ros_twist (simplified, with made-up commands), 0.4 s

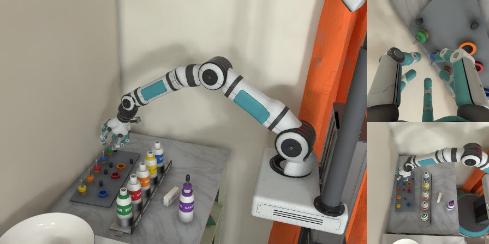R 829 -145 123, 46 -6 -89, -6 99 -9, 52, tips 0 -34 147, 32 -10 146, 20 28 146, -20 27 146, -32 -11 147. Base. Camera 139 1166 995, 23 -85 -46, -96 -28 4

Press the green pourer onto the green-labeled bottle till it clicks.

twist: {linear: {x: 0.077, y: -0.122, z: -0.053}, angular: {x: 0.03, y: -0.09, z: -0.15}}
gripper: {position: 0.051}
thumb: {thumb_x: 0.000, thumb_y: 0.000, thumb_z: 0.000}
index: {index_x: 0.000, index_y: 0.000, index_z: 0.000}
middle: {middle_x: 0.000, middle_y: 0.000, middle_z: 0.000}
ring: {ring_x: 0.000, ring_y: 0.000, ring_z: 0.000}
little: {little_x: 0.000, little_y: 0.000, little_z: 0.000}
cmd_vel: {linear: {x: 0.000, y: 0.000}, angular: {z: 0.000}}
